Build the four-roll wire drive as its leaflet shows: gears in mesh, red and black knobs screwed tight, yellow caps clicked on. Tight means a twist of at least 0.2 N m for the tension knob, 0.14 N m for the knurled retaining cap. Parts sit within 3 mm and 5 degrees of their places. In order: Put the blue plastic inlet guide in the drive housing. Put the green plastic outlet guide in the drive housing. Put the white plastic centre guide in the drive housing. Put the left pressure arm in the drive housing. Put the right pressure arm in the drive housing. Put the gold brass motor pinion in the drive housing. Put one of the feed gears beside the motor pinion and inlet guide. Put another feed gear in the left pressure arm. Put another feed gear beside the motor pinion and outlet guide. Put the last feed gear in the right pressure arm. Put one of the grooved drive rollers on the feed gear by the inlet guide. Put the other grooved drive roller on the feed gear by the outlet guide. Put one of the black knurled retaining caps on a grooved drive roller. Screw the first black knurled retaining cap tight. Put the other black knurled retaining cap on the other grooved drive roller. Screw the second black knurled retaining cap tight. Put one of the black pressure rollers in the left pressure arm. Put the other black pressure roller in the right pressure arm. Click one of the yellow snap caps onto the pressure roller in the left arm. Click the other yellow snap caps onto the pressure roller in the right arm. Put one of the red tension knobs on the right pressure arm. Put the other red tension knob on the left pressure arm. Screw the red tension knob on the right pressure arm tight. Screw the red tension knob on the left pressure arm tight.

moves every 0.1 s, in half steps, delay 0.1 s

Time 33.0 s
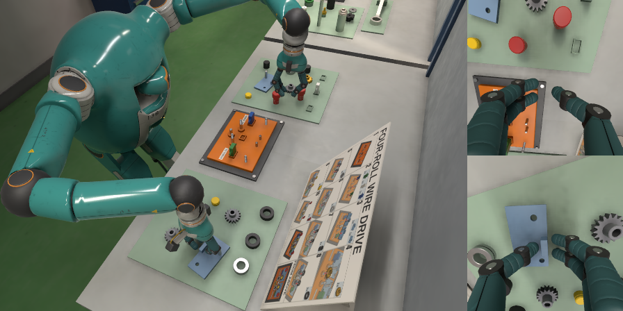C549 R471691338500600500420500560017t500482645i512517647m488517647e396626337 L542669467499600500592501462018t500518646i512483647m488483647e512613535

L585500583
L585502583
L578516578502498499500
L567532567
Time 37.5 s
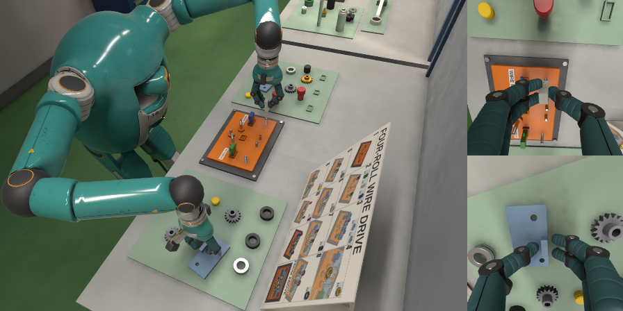C549 R471691338500600500420500560017t500482645i512517647m488517647e396625337 L512672446501600500591500458006t500511645i512489646m488488647e512612518

L416526429500498500500
L446540455
L480548483
L497534497
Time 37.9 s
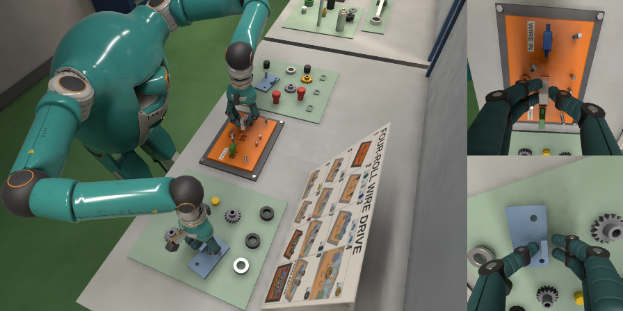C549 R470691338500600500420500560017t500482645i512517647m488517647e396625337 L496679434501600501591500459006t500511645i512489646m488488647e511615507

hold
hold
hold
L502502499499506503500
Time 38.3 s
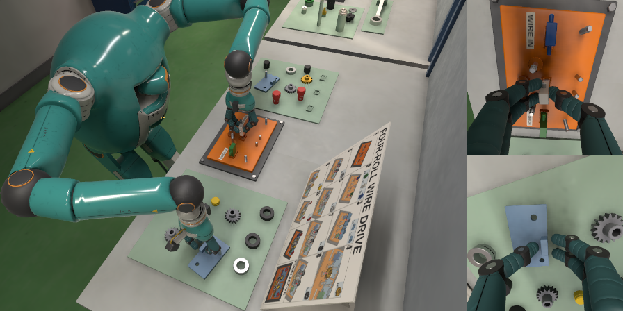C549 R471691338500600500420500560017t500482645i512517647m488517647e396625337 L496682433500600500591500459006t500511645i512489646m488488647e511616506

L504506498499516509500
L504510498501516508500
L501510497
L499508498
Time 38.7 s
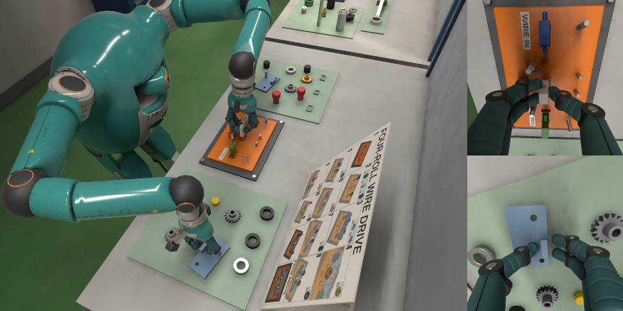C549 R471691338500600500420500560017t500482645i512517647m488517647e396625337 L497683433496600501587504451006t500511645i512489646m488488647e511618506

L499506498
L500506500
L500506500
L500508500
